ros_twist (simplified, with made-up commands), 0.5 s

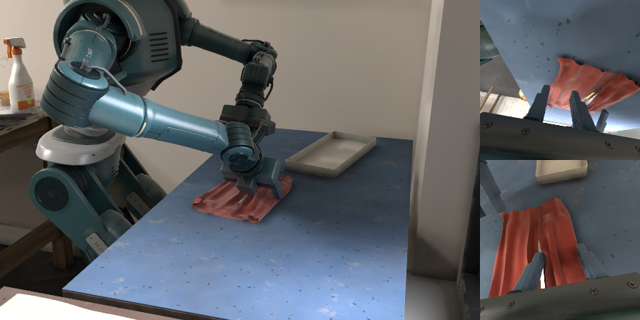R 391 -215 28, 19 69 -70, 96 -27 0, 55. L 310 -78 53, -15 -57 -81, 97 -24 -1, 34. Base. Camera 502 -1341 475, -13 94 -32, 99 15 1

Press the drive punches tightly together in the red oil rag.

right_twist: {linear: {x: 0.001, y: 0.001, z: -0.005}, angular: {x: 0.00, y: 0.00, z: 0.00}}
right_gripper: {position: 0.054}
left_twist: {linear: {x: 0.001, y: 0.001, z: 0.000}, angular: {x: 0.00, y: 0.00, z: 0.00}}
left_gripper: {position: 0.034}
cmd_vel: {linear: {x: 0.000, y: 0.000}, angular: {z: 0.000}}
